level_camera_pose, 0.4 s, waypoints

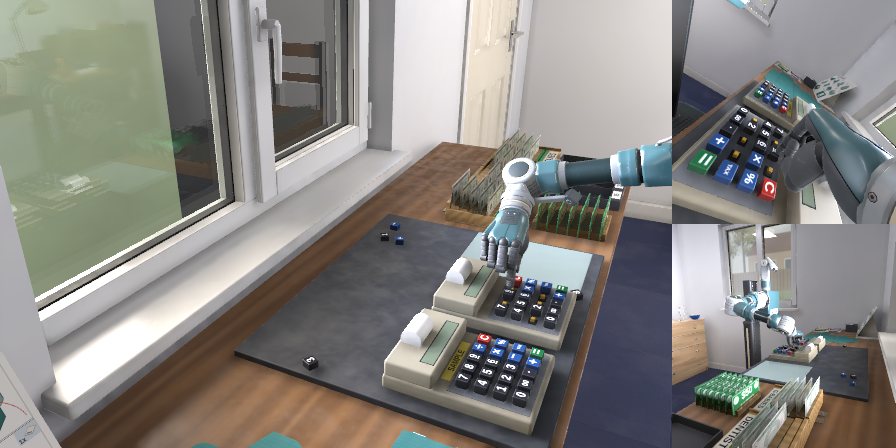R 323 584 1003, -9 94 -33, -48 -33 -81, 0, tips 21 44 80, 17 48 124, 6 44 74, -10 40 66, -22 38 60. Base. Camera 1413, -1 42 91, 100 1 0
R581646501491594467452467419000t500500500i500500500m500500500r500500500l500500500 B500500500

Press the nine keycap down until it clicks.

R581652501492594467452467419000t501501500
